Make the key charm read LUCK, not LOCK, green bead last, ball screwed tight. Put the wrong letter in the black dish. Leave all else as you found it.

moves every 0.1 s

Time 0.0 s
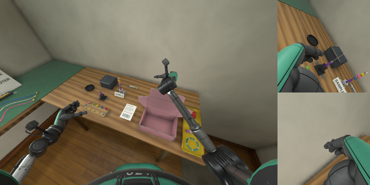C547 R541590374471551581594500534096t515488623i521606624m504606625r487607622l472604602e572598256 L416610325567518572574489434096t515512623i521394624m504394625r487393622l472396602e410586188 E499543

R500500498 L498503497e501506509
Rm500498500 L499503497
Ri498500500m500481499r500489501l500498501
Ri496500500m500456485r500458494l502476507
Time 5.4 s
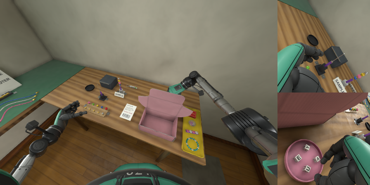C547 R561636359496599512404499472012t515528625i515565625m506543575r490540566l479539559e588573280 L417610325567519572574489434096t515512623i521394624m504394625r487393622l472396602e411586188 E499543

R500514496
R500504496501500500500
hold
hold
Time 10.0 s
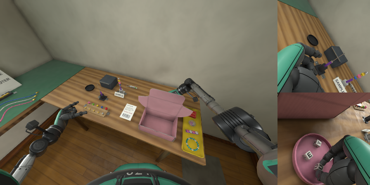C547 R559648358496599513404500471002t515535624i516560625m507545564r490541557l478541552e582575281 L417610326567520571574490433070t515511623i515396624m506457575r490460567l479461562e411587189 E499543

R500490495 L510492518498504516500t500488501i500512501
R500487496 L511491521496505522500t500489499i500512495
R500481496500500500500 L512489522495506526500t500490494i500513487
R500472496 L511489521494506529500t500488486i500513483
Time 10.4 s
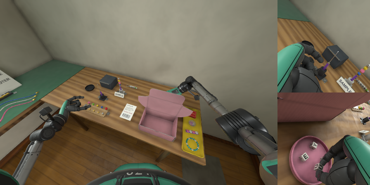C547 R558643358496599513404500470002t515535624i516560625m507545564r490541557l478541552e585575280 L422607334564542565569507428044t515495623i515415620m506457575r490460566l478461560e417595198 E499543

R501462497500502501500e508489504 L511490520494506529500t501489484i501510488
R501454500500507504500e511488502 L511490519495506529500t501491488i502510495
R503450502500515507500e512491499 L511490518495506530500t501489494i501510499
R504452503499523511500 L511490518494507530500t501490498i501505500
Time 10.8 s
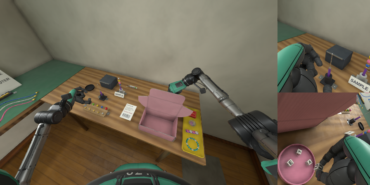C547 R559625359493599514402496481002t515535624i516560625m507545564r490541557l478541552e594573276 L426603343544571555554527421023t517481607i517429608m506457575r490460566l478461560e416599211 E499543

R505456504499528514500 L511490518494507529500t501490500i500505500
R506460505499530515500 L511491518494507529500t499502500i500501499m500500499r500500499
R506461505499530515500 L512490518495507529500t499502499i500504498m500500497r500500497l501499498
R505462504499530515500 L512490520495506529500t500503500i500502500m500499500r500499500l501500500
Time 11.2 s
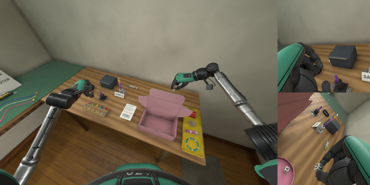C547 R561607362480596518405476522002t515535624i516560625m507545564r490541557l478541552e602575266 L430600351515588545532539413017t516477606i517433607m506457573r490460565l479461559e410597227 E499543

R505462504499530514500 L513490521495506528500t501497500r500500501
R506461505500528513500 L514489522495506527500t501496500
R505463505500523511500 L514489521495506524500t500495500
R504470503500517509500 L513490519496505518500t500499500i500502500
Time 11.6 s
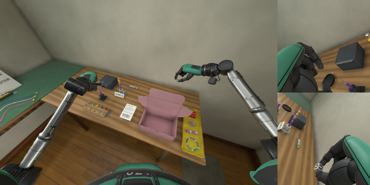C547 R562590365472592527427461556002t515535624i516560625m507545564r490541557l478541552e608575258 L434595361483591538509540409013t517473606i517434608m506456574r490460566l479461560e409593246 E499543

R502479501500511506500 L510493514498503512500t500498499i501504499m500500498r500499498l500499498
L505497506t501500500i500501500m500501500r500499500l500499500
R500498498 L501500500500501502500t500499500i500499500m500500501l500500501
Lm500500501r500500501
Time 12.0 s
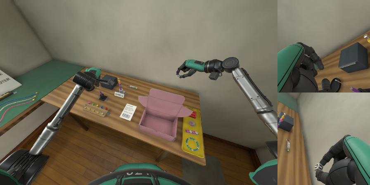C547 R563585366470591529434458562002t515535624i516560625m507545564r490541557l478541552e609574257 L436593365473589536501538408011t518472606i518436607m506457574r490459566l479460559e411592252 E499543

hold
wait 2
L500501497
R501502497
L499501497
